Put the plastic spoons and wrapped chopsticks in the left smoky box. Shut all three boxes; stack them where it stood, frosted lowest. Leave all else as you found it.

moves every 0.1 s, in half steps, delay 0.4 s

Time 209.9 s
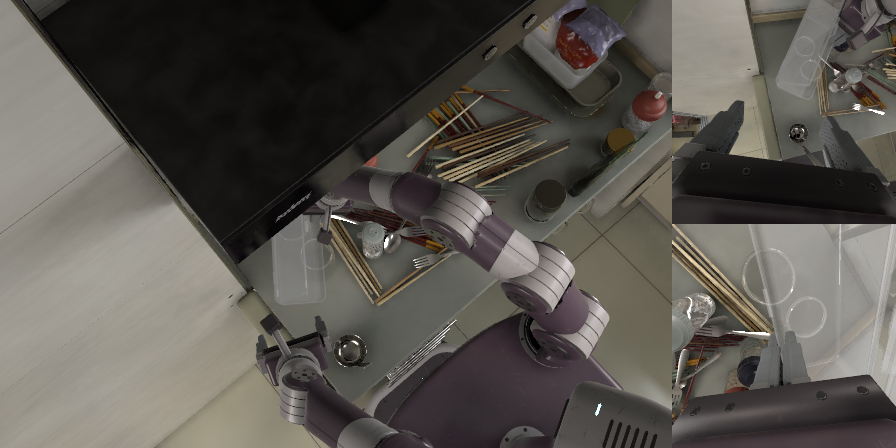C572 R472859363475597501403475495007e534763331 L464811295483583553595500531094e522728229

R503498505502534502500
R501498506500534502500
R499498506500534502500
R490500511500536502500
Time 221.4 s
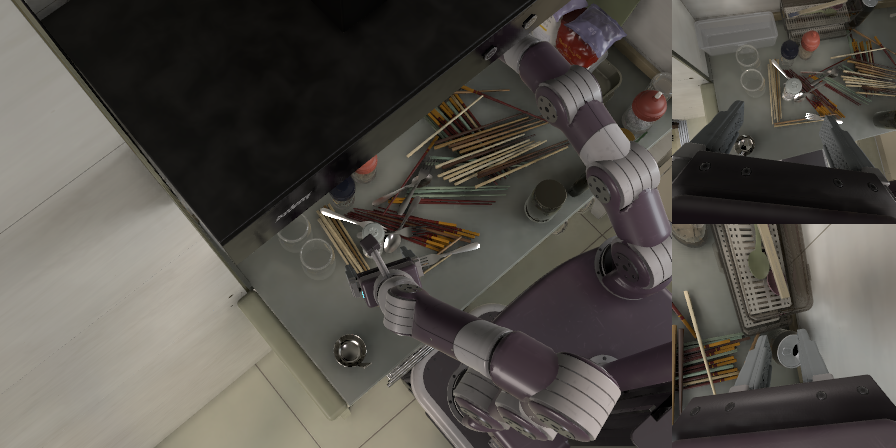C572 R526855453454588514443459572034e586778389 L502810326482583553595500531094e560728260

R493534509523516483500
R487536506522514485500
R483538504520510489500
R480532499511506493500
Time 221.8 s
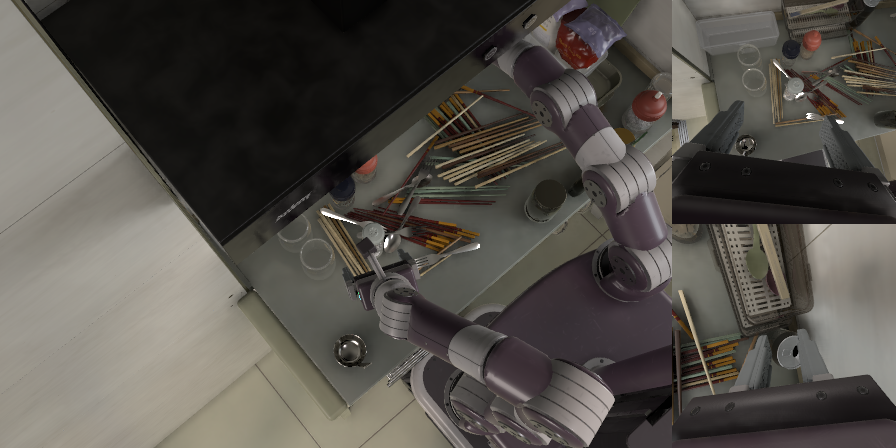C572 R525857452458588519444458571034e584778388 L501810325483583553595500531094e560728259

R475524491
R463512475497498504500
R447506456493494507500
R435502445486490510500
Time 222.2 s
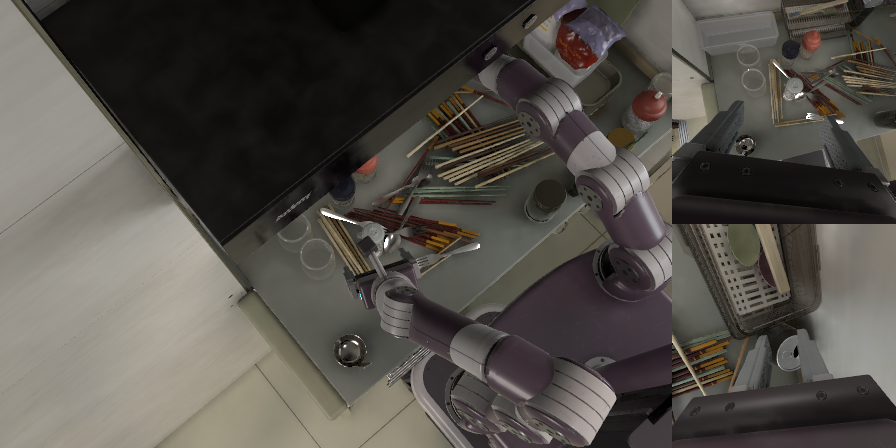C572 R523866454470588536446453570034e578782385 L501810325483583553595500531094e560728259

R426502437482488514500
R422502437482488516500
R422500435482488516500
R422500433482488516500
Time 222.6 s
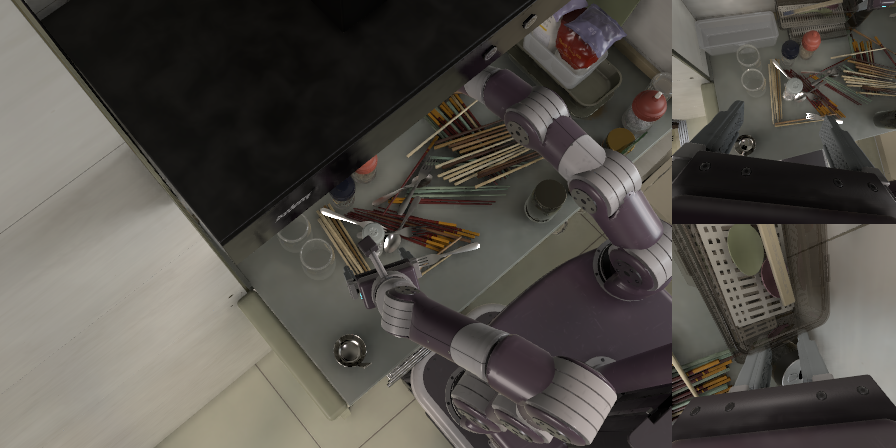C572 R514870449468588534445454570034e573786383 L502810326483583553595500531094e560728259

R424500435482488516500
R424500437486488514500
R428500438490490515500
R430498438496492516500
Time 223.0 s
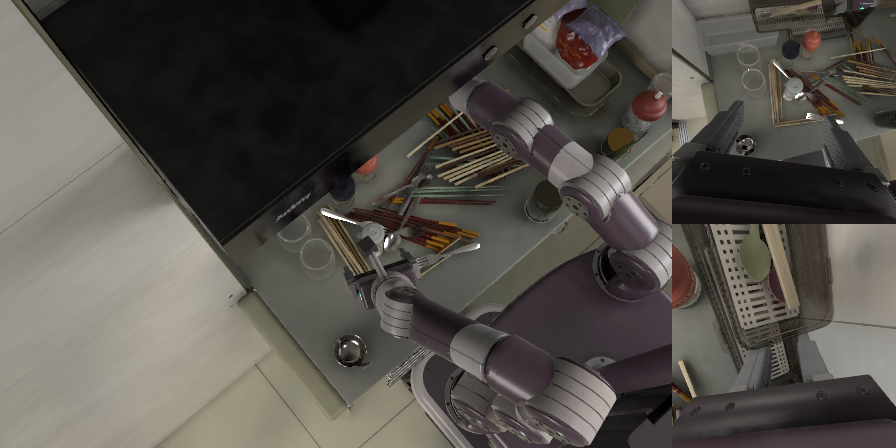C572 R498871436457588519444458571034e568791380 L501810325483583553595500531094e560728259

R431498442500494516500
R440498449500496514500
R451498457501496510500
R460498464499498506500
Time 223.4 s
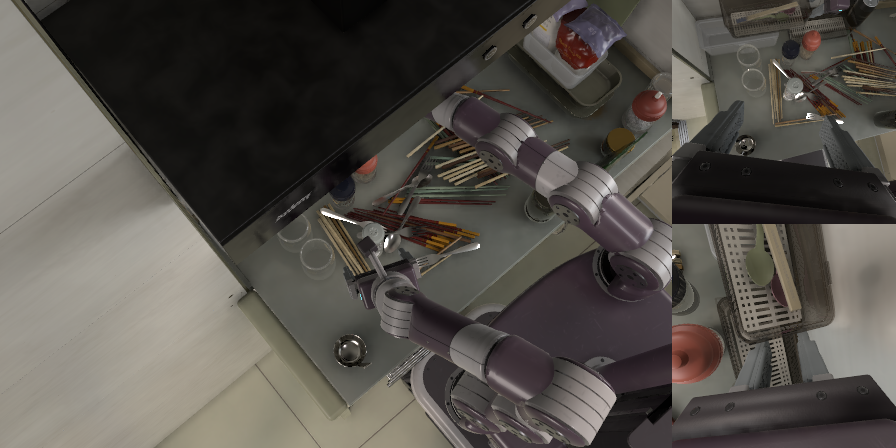C572 R481871422448585506442460571034e562799377 L501810325483583553595500531094e560728259

R464498467499498506500
R471498474
R482496483499498504500
R508490503
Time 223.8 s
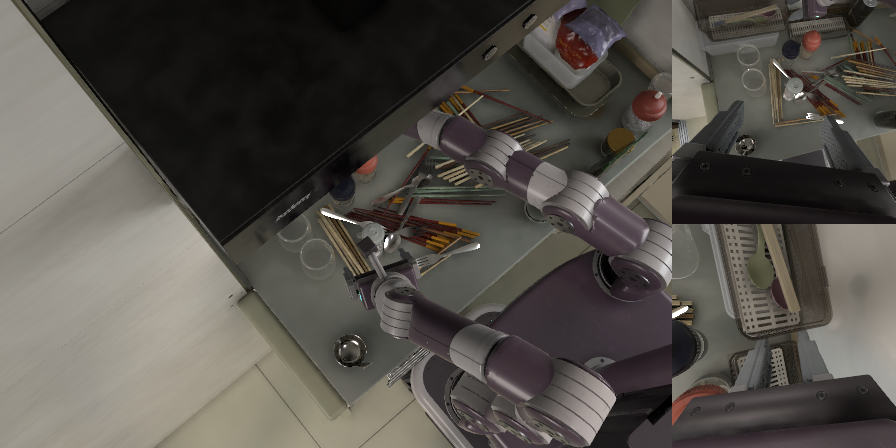C572 R468871411440580504444455569034e557804372 L501810325483583553595500531094e560728259

R534484519498502502505
R545478524490512501500
R545478522482522498506
R543476522478528497500
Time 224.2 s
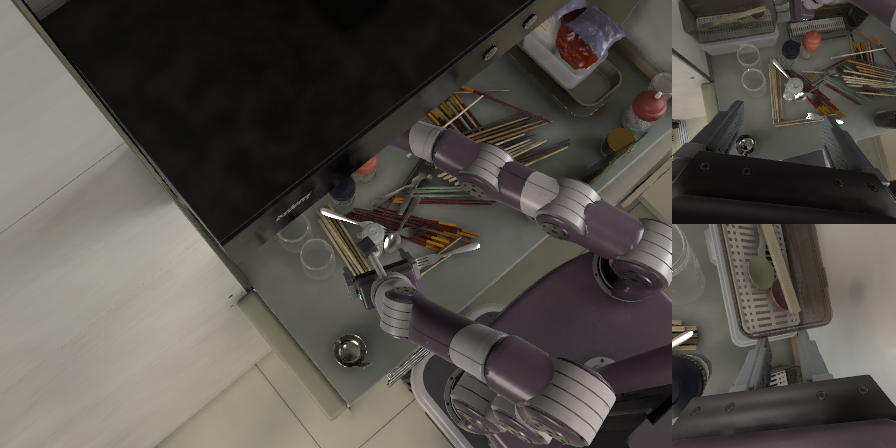C572 R461871406438579503444454569034e555811369 L501810325483583553595500531094e560728259

R542476520476528497505 L502500502
R543476522476528497500 L500508518500498498500
R543476522478528497505 L497520538499496496500
R545480522478528497500 L492532561499496494500
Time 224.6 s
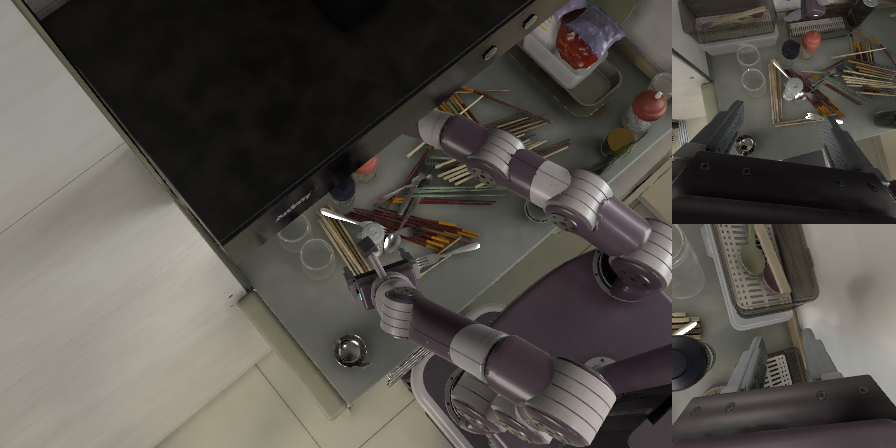C572 R469868410438579503451458576045e559799372 L501810325483583553595500531094e560728259

R545484522476526497505 L489540577501496492500
R547486525476526497500 L488544585501494492500
R547486525476528497506 L490546587499494490500
R551490523476528497500 L490544587501494490500
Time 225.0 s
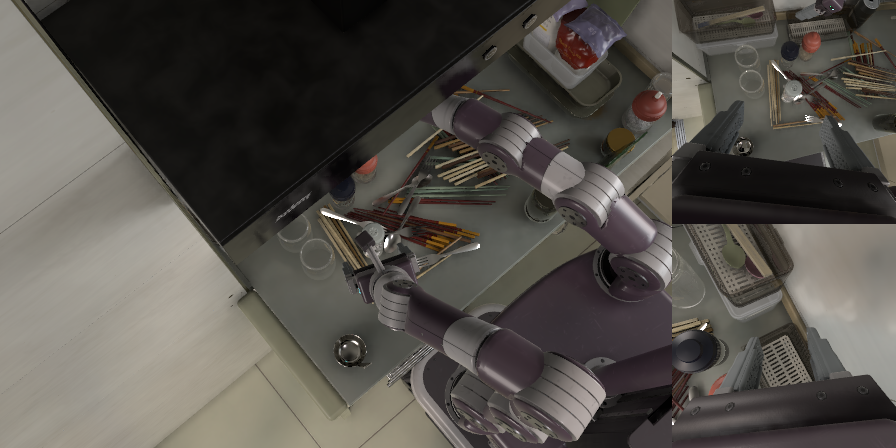C572 R478863415440580502468473591055e563790374 L501813330483584552594498533094e555727262

R553492525478526497505 L490544585501494492500
R555496526478526497500 L490544585501494492500
R557500526476528497505 L488542589501494490500
R557502528476528499500 L488544589501494490500
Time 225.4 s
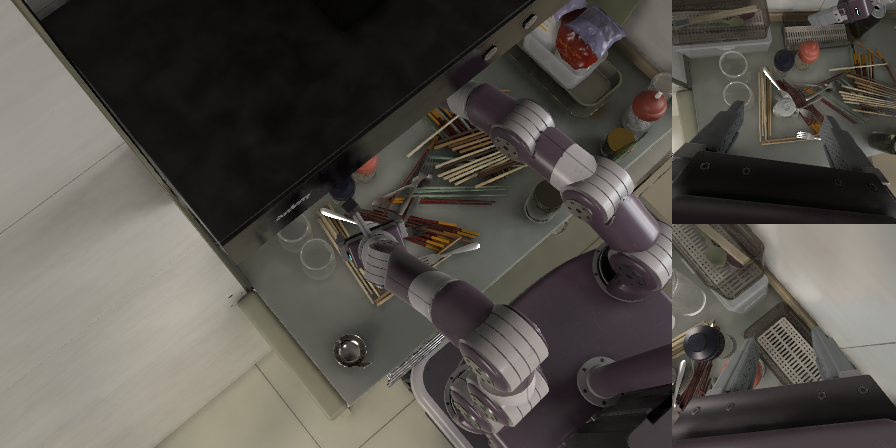C572 R488860421442582500488491599066e568784378 L498823348487585551593492537094e540729278

R555502528478526499506 L488544587501494492500
R555502526478526497500 L488542587503492492500
R553502523478528497505 L484544587503492492500
R549504523478528497500 L480546584501494492500
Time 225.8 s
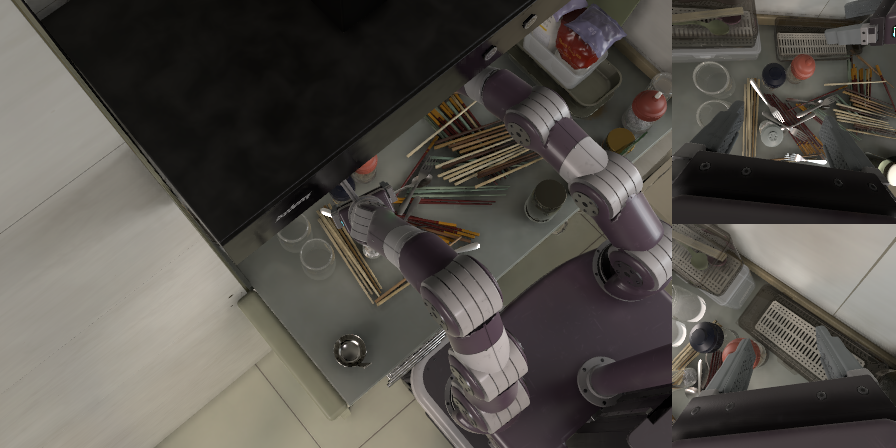C572 R499859427443582498509508599076e574780382 L495833367492586550590485541094e529736297

R547508523478526497504 L472548583501496492500
R551514525478524497500 L465550578
R552522529480522497503 L460548571502498498500
R545530526484520498500 L464540558502498498500
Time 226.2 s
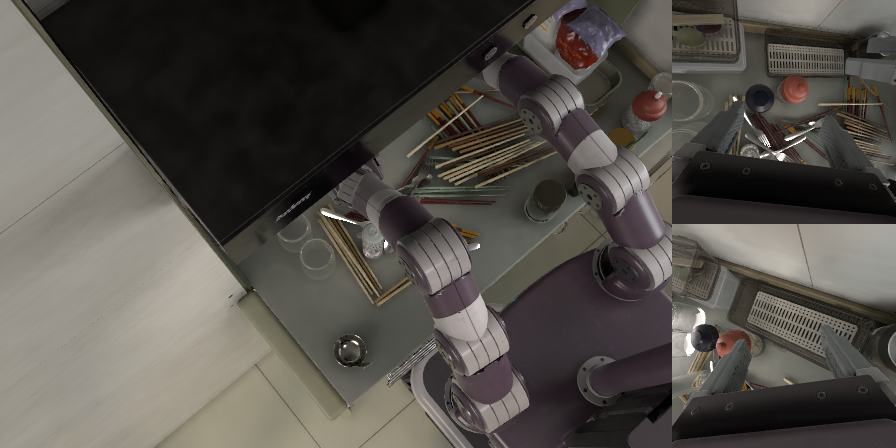C572 R511860433444583496529525592087e580779386 L492844386495587549587479546094e522748313

R533536521488516498500 L471530538
R517524510494508499500 L483514518
R506506501 L495502503
L498498498
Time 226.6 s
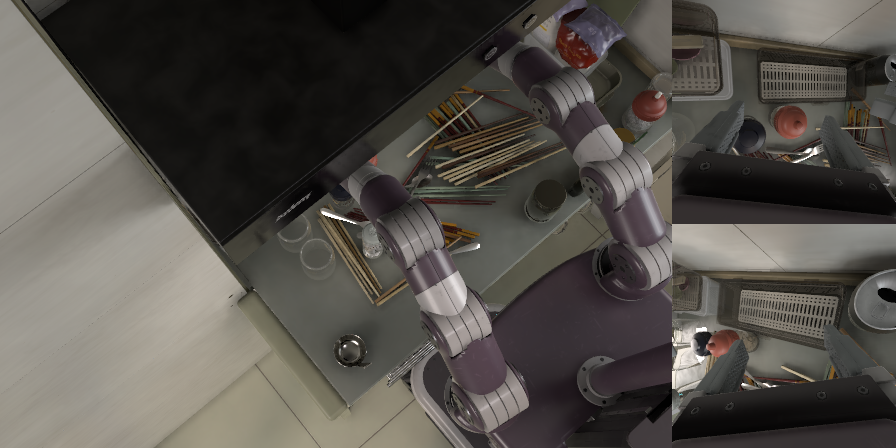C572 R522864439444583493547538580094e585782391 L485855403498588548585476548094e515765326

hold
L500502500
L501516508
R498500498 L502534514
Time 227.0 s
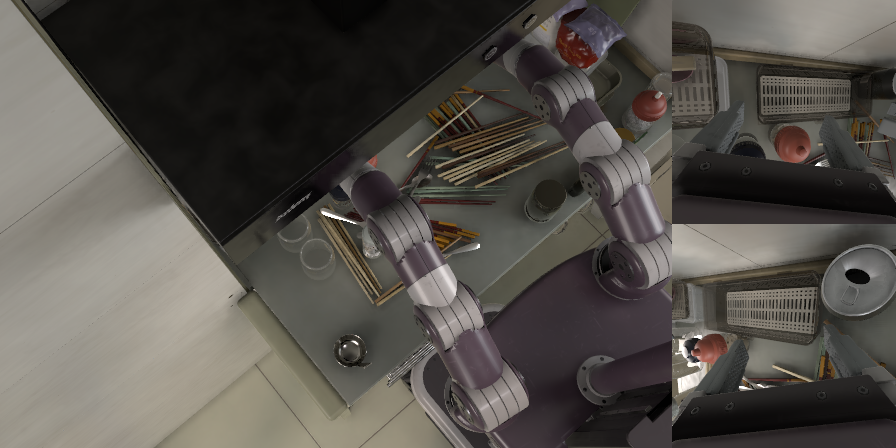C572 R526869442444583492552542574094e587786394 L481859409498587549584475548094e512773329

R493516495500502500500 L501556522
R487534494 L500568528502498500500
R483544494 L500566526
R481544493 L501554520
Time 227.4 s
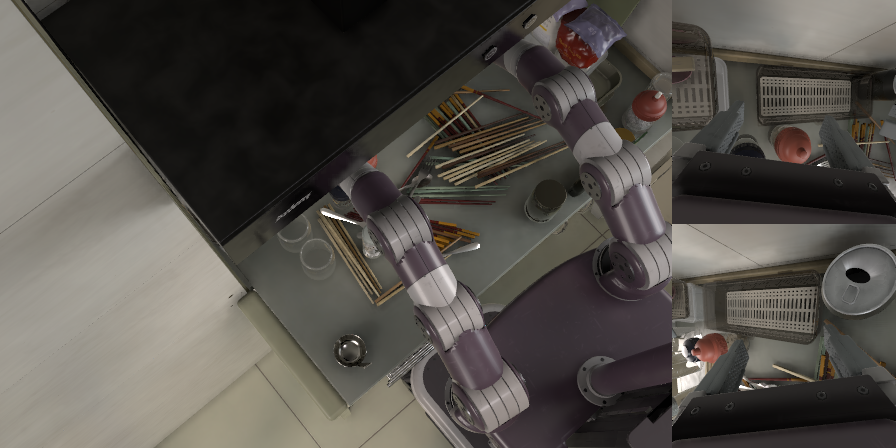C572 R526869442444583493552542574094e587786393 L481861410498587549584475548094e512775330

R481528489 L508532515
R484510486 L513512512
R488500484 L515502510
R484500482 L519500509
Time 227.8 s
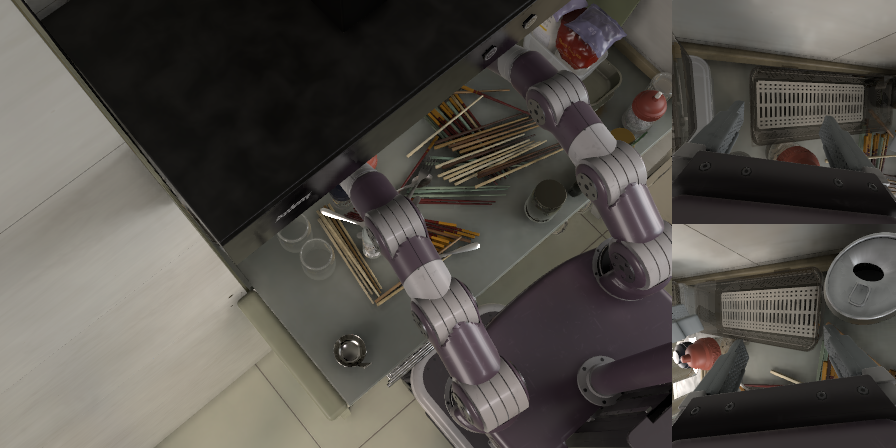C572 R523876442445583493553542574094e585792394 L481875416498587549584475548094e511788335

L519500509
hold
hold
hold
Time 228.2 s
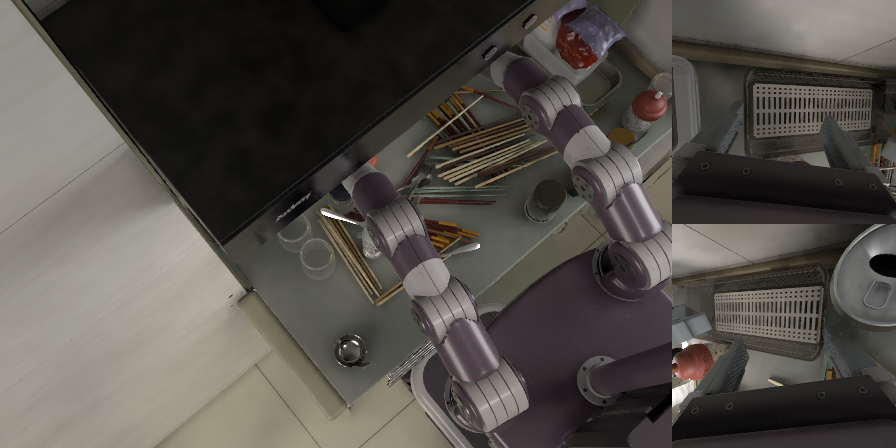C572 R521880441445584495555540573094e583794393 L481879418496587549583476550094e512794337

hold
hold
hold
hold
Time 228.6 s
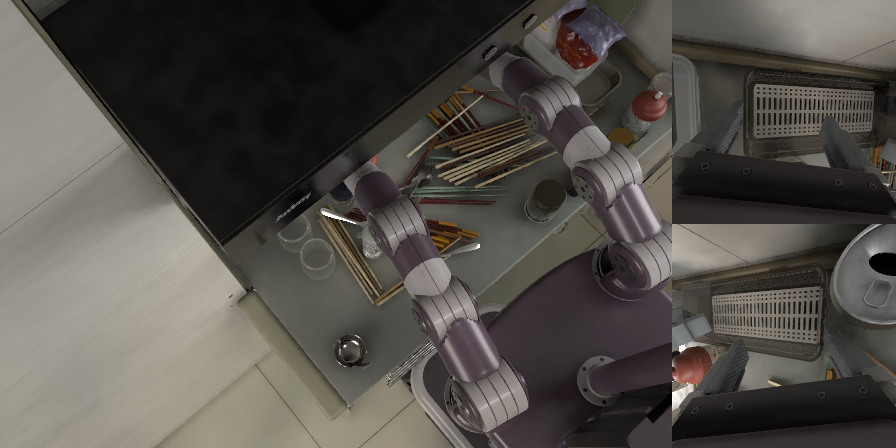C572 R521880441446584497557539573094e583793393 L481879418494587548583477551094e512794337

R486494482 L517494508
R486474482 L517476508
R484448484 L515450508
R484422482 L515422506
R482404481 L515402508
R482396481 L515396508
R480396481 L511396506
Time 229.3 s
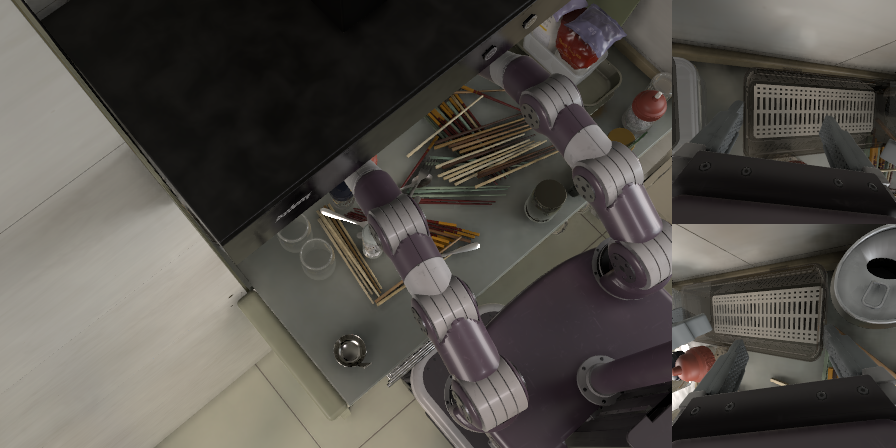C572 R521877441446584497557539573094e583792392 L481876419495587548583477551094e512792337

R470406472 L500404498
R453420461 L486418486
R431452442 L464452467
R413480427 L446482452
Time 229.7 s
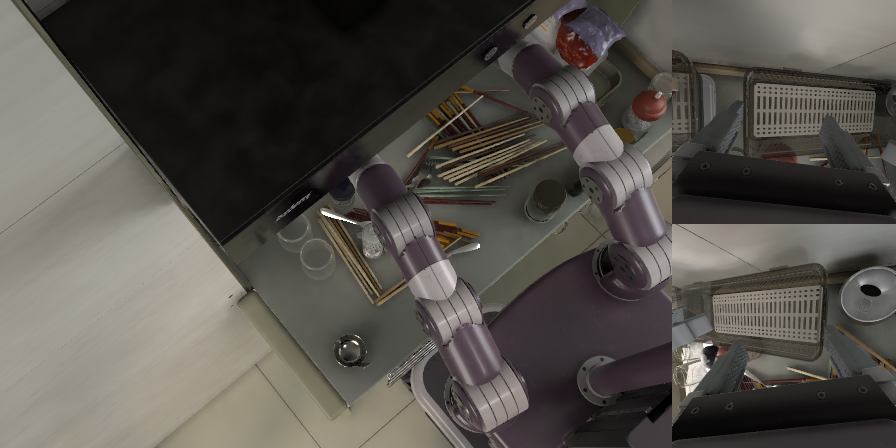C572 R520856441446584497557539573094e585779390 L480856418494587548583477551094e514781334

R402494420 L437496445
R402498418 L437498443
R406498418 L439498443
R406496418 L441498445
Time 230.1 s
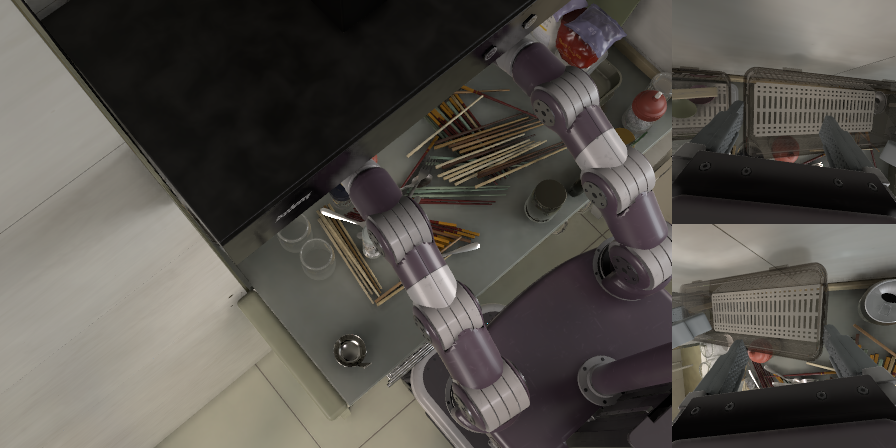C572 R512843434447584497557539573094e583771384 L472843412494587548583477551094e511772329

R406494420 L441498445503508494500
R406496420 L441500447
R415502428 L450508453
R428508436495494509500 L463514463
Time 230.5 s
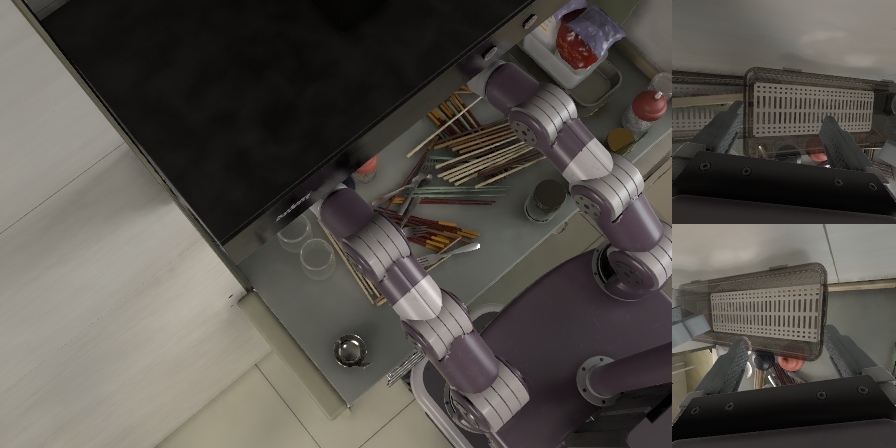C572 R494843421447585497557539573094e573771377 L454842398494587548583477551094e503771321

R454512455 L488520482
R475512474 L508520497
R488506486 L506512497500504498500
R491500491495492509500 L497502490496500501500
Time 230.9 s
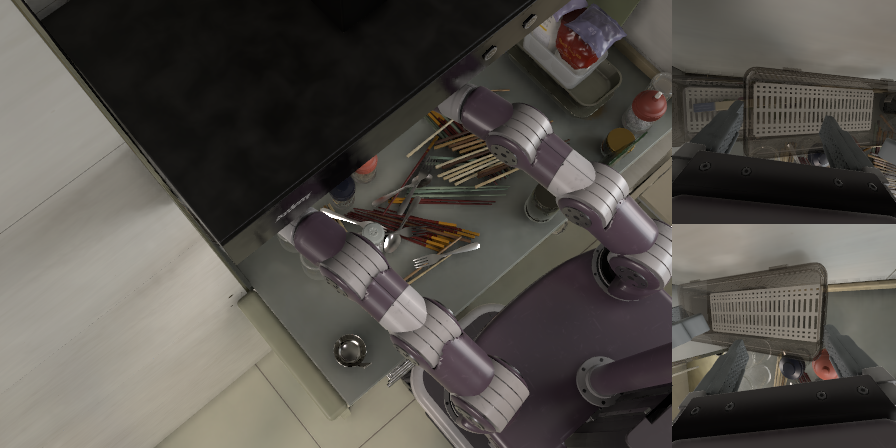C572 R478844408447585497557538573094e564777371 L438843386495587548584477550094e494775315

R494500499495492509500 L495492489495500503500
R501500508495492509500 L499478492497500504500
R507498509 L508460489495498505500
R509494507 L519446482493496507500
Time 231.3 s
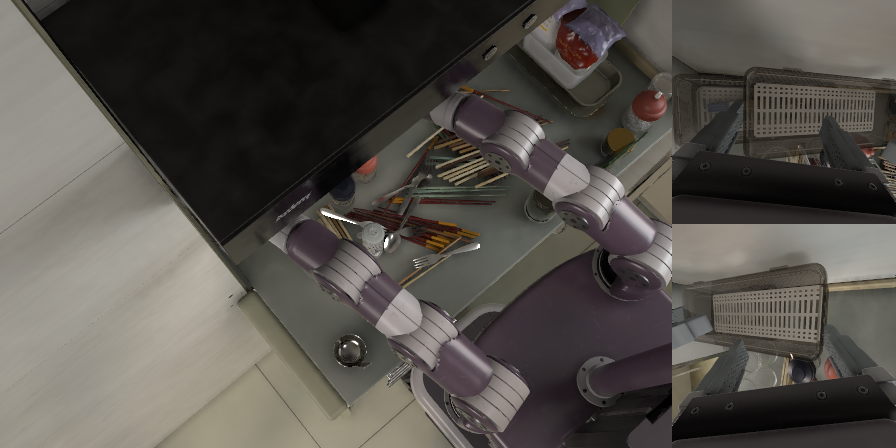C572 R474847405446584496556540572094e561780369 L434846382493588547584479551094e491777313

R508494503499498504500 L528436474495496507500
R504496499 L535436468495496507500
R495496491499500504500 L532448472
R486496484497498504500 L523462481496498501500
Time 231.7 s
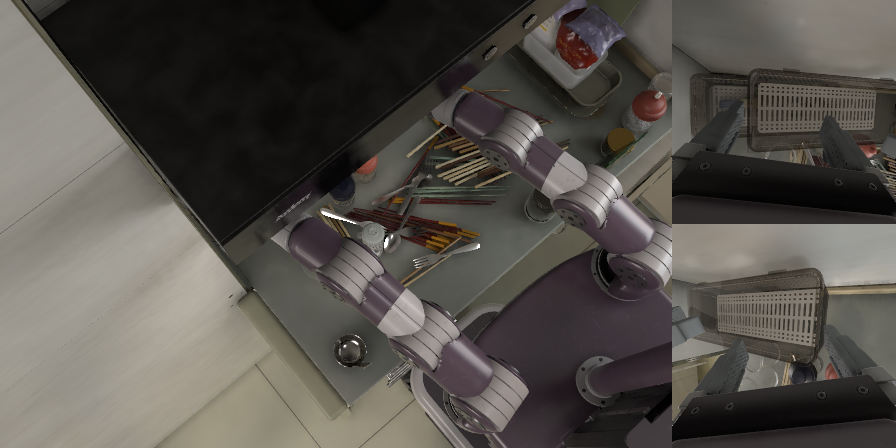C572 R474847407442581491552544573094e562782372 L434841380489589544583484553094e492773312

R475498474497496506500 L514480490
R468498469497496510500
R466496467496496512500 L502498498
R467494463496496512500
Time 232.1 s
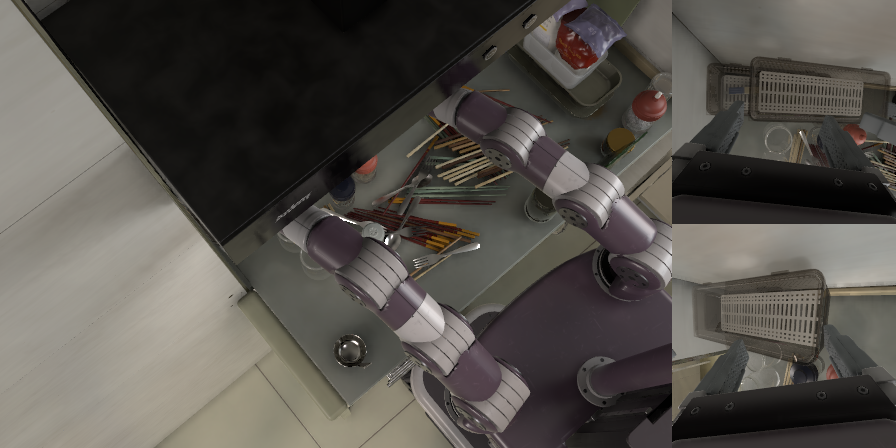C572 R473846406440580491550546573094e562782372 L440829374484590541583489555094e500759308

R467494463497496510500
R468492465497496510500
R474494472497496510500
R483496479497498508500
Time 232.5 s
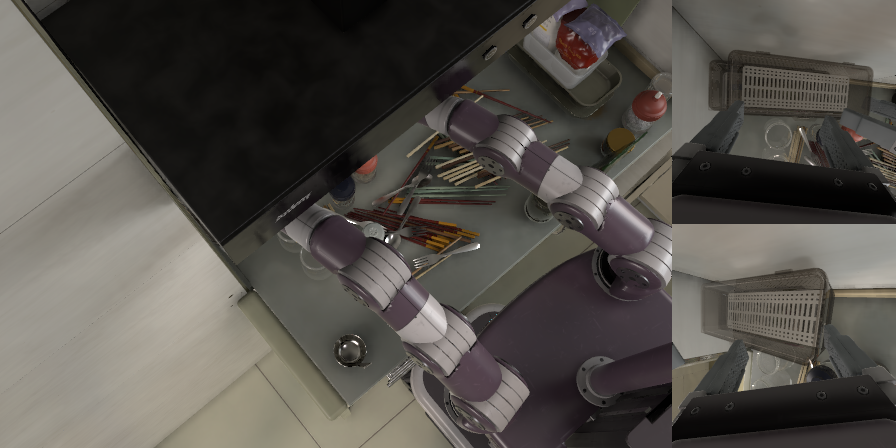C572 R466846399436575486544551574094e560785370 L441827374484590540582490556094e501757307

hold
hold
R504498499
hold
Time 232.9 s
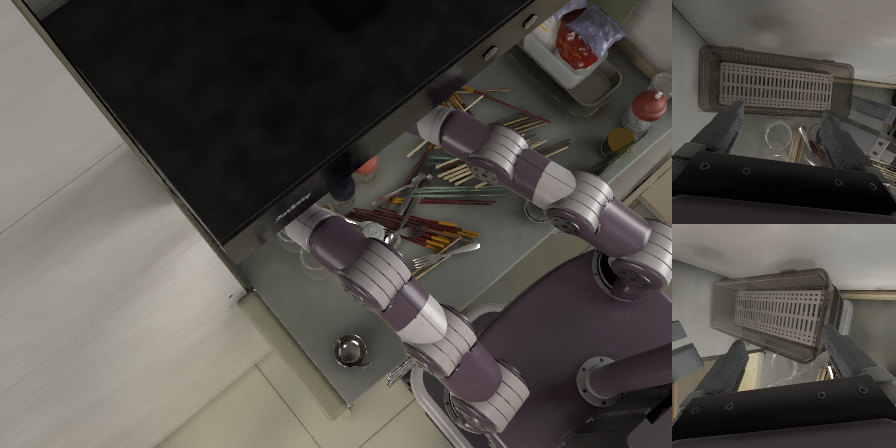C572 R459846393432571483539555574094e557789368 L441827374484590540582490556094e501757307

hold
hold
hold
R506498501
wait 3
R515496506 L521496483498500502500
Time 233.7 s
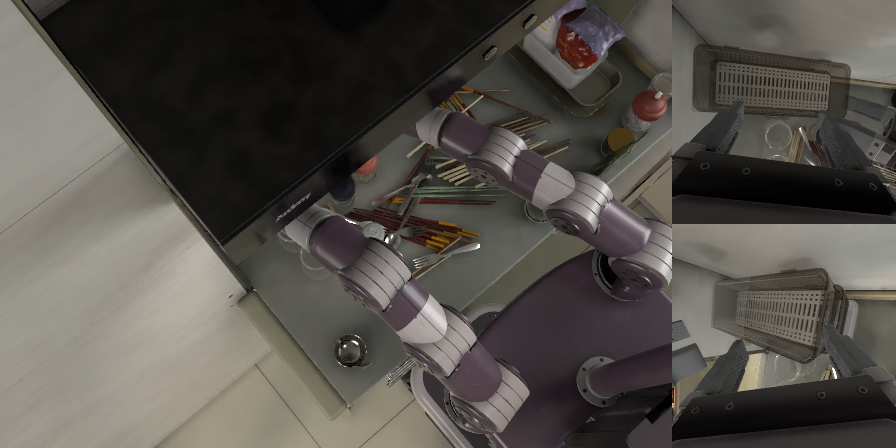C572 R458846392431570482538556573094e556790367 L441827374484590540582490556094e501757307

R531492512500498500500 L539494467495500503500
R555478508500490500500 L559490450494500503500
R579468499500480500500 L571488437493500505500
R588466490502476498500 L576490432491498505500
R589470486507478495500 L574490433490498503500
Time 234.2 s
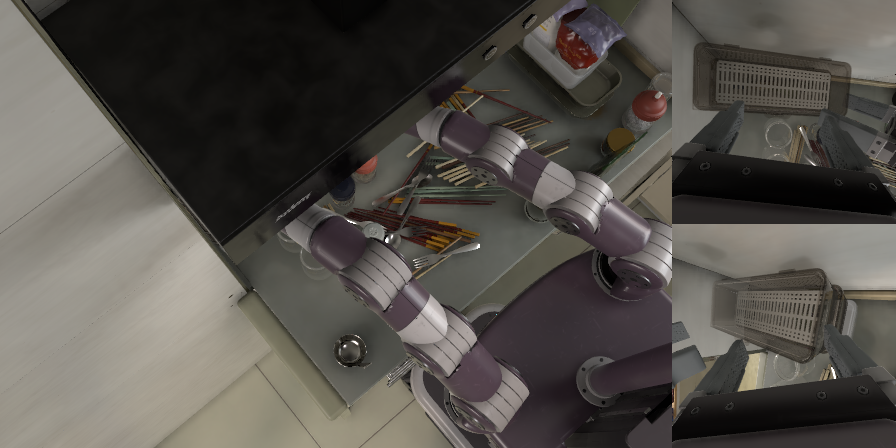C572 R459846393431570482538556573094e557789368 L442828372483590540582491556094e503755306

R576480488516486488500 L560492446492500503500
R566490493525492483500 L544496460494500501500
R561494494527496481500 L525498477
R563494495529498480500 L509500491496500499500
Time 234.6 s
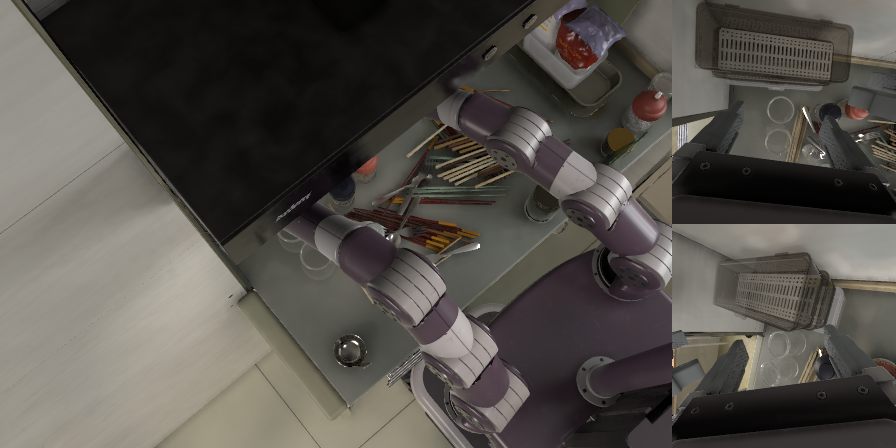C572 R473840393433570475529555578094e565775370 L456826360480591535582496557094e514742298

R564494493529498480500
R564494493529496480500 L502498500
R565494495529496480500
R563494495529498482500
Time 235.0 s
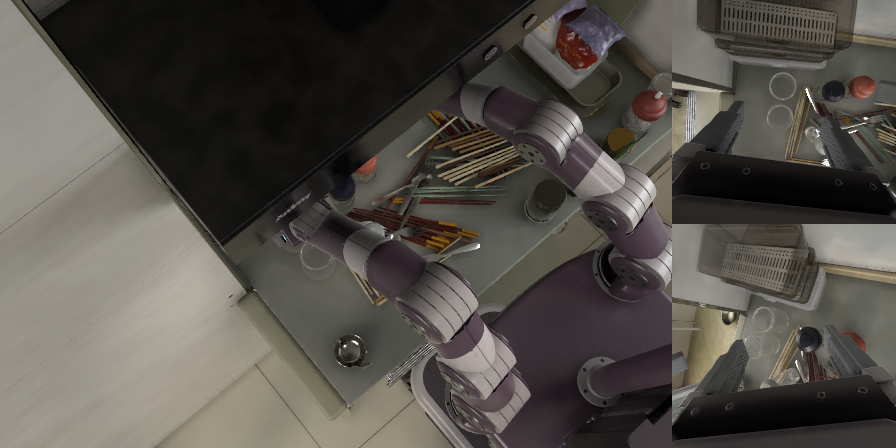C572 R488838392442580483528540587094e572761365 L465825351478592532582500557094e522736292

R551494495524500485500
R537494497518500488500
R521496497509498491500
hold
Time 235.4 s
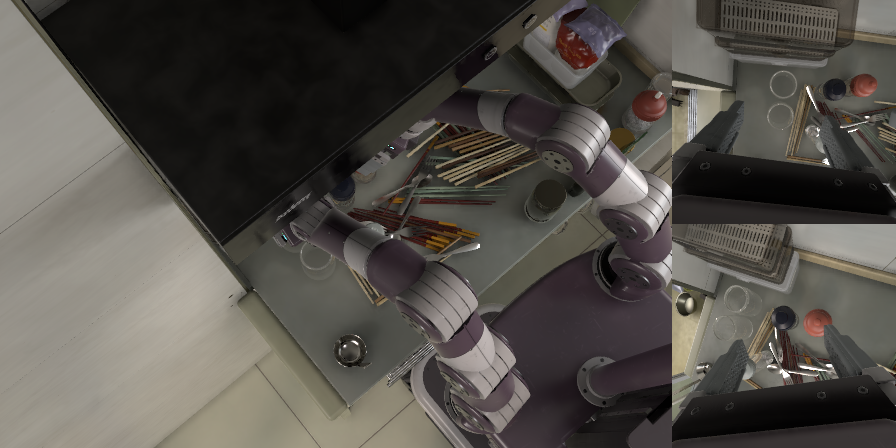C572 R502837391454589500530516594094e579751357 L465825351478593531582500557094e522736293

hold
hold
hold
hold
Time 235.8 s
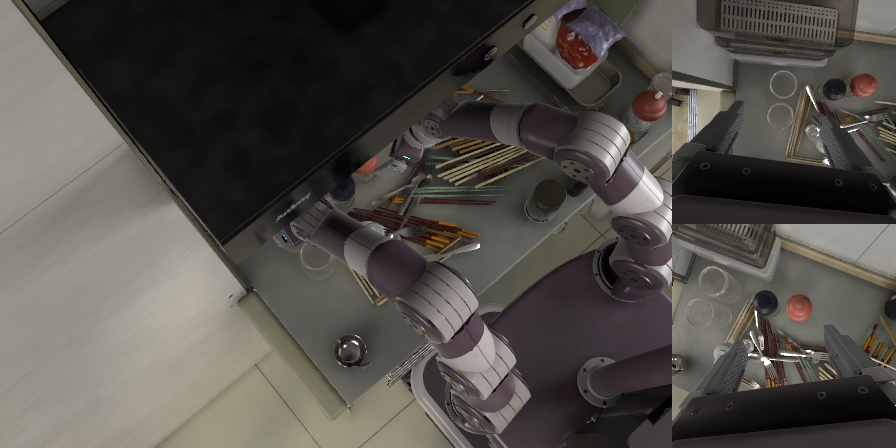C572 R510836390461591512530501595094e583746352 L465825351478593531582500557094e522737293

hold
hold
hold
hold
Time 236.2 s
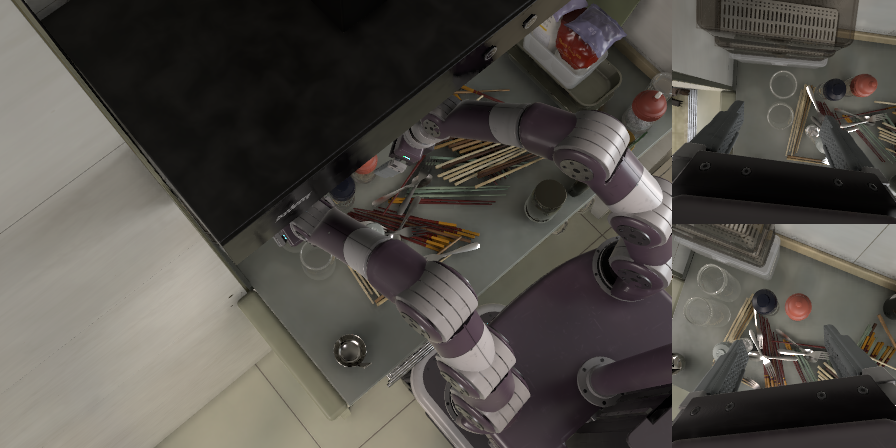C572 R510836390462592512530500595094e582746352 L465825351478593531582500557094e522737293

hold
hold
hold
hold
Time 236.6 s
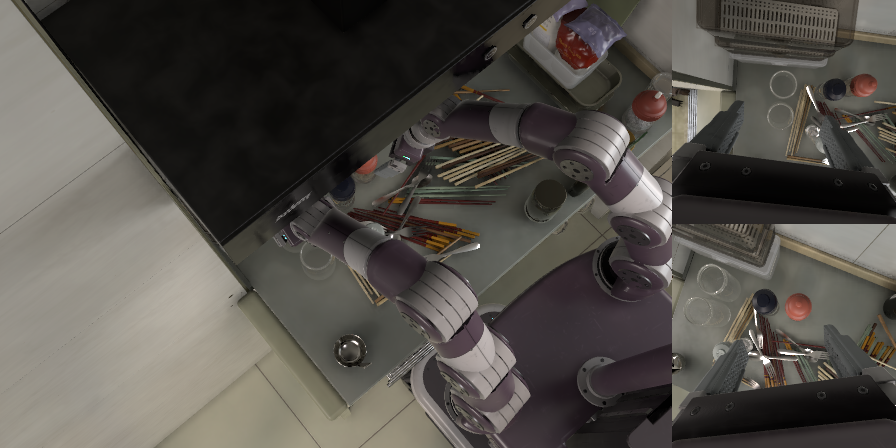C572 R510836390462592512530500595094e582746352 L465825351478593531582500557094e522737293

hold
hold
hold
hold
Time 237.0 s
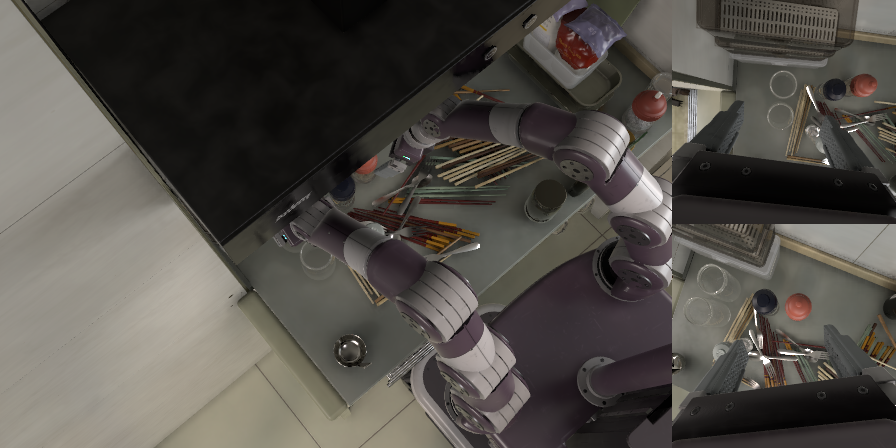C572 R510836390462592512530500595094e582746352 L465825351478593531582500557094e522737293

done
